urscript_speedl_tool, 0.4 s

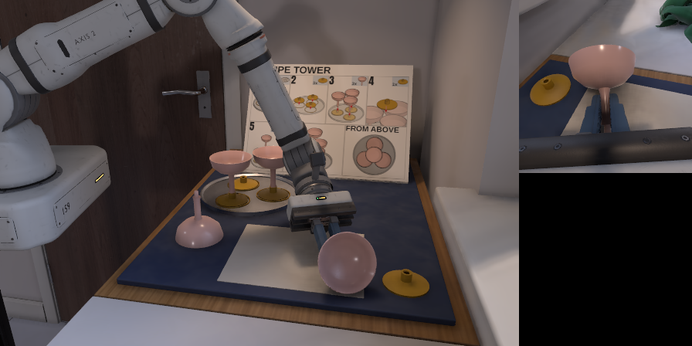R 117 386 621, 15 48 -87, -99 1 -17, 11. Camera 422, -1 35 94, 100 2 0

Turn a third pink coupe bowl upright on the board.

speedl(in_tool([-0.004, 0.001, 0.003, 0.00, 0.00, 0.00]), a=5)
rq_move(200)
